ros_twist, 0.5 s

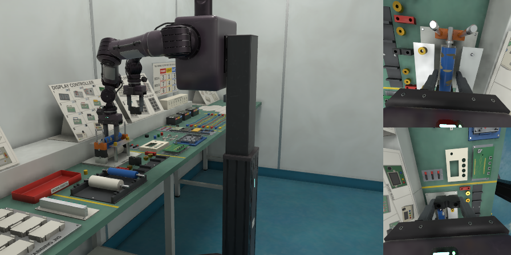R 495 -185 229, 0 0 -100, -100 0 0, 57. L 537 -21 109, 0 0 -100, 100 0 0, 44. Base. Camera -420 1302 525, 37 -90 -22, -93 -38 -1

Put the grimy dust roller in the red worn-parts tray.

right_twist: {linear: {x: 0.000, y: 0.000, z: 0.000}, angular: {x: 0.00, y: 0.00, z: 0.00}}
right_gripper: {position: 0.047}
left_twist: {linear: {x: 0.000, y: 0.000, z: -0.001}, angular: {x: 0.00, y: 0.00, z: 0.00}}
left_gripper: {position: 0.022}
cmd_vel: {linear: {x: 0.000, y: 0.000}, angular: {z: 0.000}}
